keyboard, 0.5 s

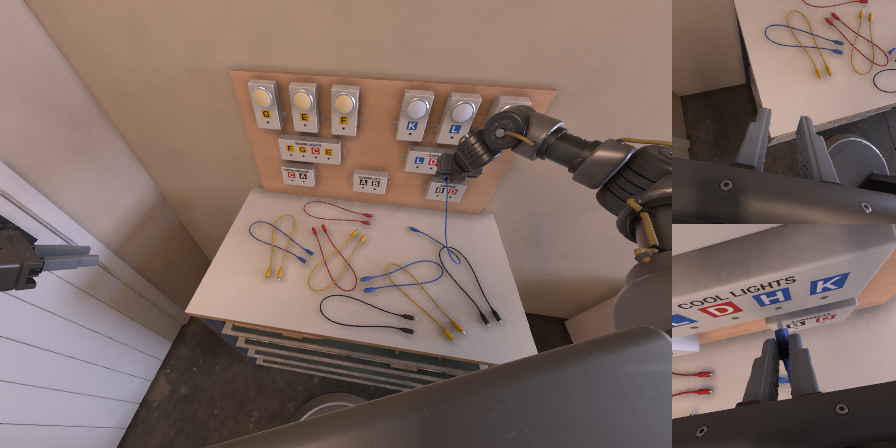R 347 511 625, 9 82 57, 99 0 -16, 11. L -478 409 263, 39 74 54, 82 0 -58, 25. Base. Head -13 50. Camera 746, 0 77 64, 100 0 0

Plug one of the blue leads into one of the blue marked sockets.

R> d3 w11 x11
